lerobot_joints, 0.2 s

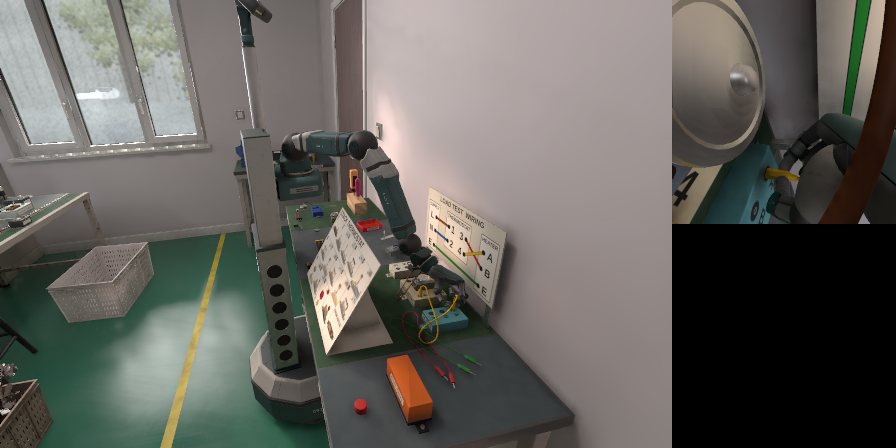R joints 61 78 76 -30 -54, 391 -623 846, -19 -65 -73, 94 -34 6, 1, tips 16 34 106, 19 55 108, 7 45 63. Torso joints 782. Base. Camera -170 -1275 1491, 26 88 -40, 95 -30 -4
{"j1.pos": 60.5, "j2.pos": 77.7, "j3.pos": 75.8, "j4.pos": -30.0, "j5.pos": -54.0, "grip.pos": 1, "thumb_x.pos": 16.0, "thumb_y.pos": 34.3, "thumb_z.pos": 105.7, "index_x.pos": 19.1, "index_y.pos": 54.8, "index_z.pos": 108.2, "middle_x.pos": 6.9, "middle_y.pos": 45.0, "middle_z.pos": 63.0, "t1.pos": 782.3, "forward.pos": 0.0, "left.pos": 0.0, "turn_left.pos": 0.0}

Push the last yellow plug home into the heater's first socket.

{"j1.pos": 60.6, "j2.pos": 79.3, "j3.pos": 74.1, "j4.pos": -29.4, "j5.pos": -54.1, "grip.pos": 0, "thumb_x.pos": 19.2, "thumb_y.pos": 49.0, "thumb_z.pos": 97.7, "index_x.pos": 21.7, "index_y.pos": 38.5, "index_z.pos": 98.2, "middle_x.pos": 6.1, "middle_y.pos": 45.2, "middle_z.pos": 62.3, "t1.pos": 781.4, "forward.pos": 0.1, "left.pos": 0.0, "turn_left.pos": 0.0}
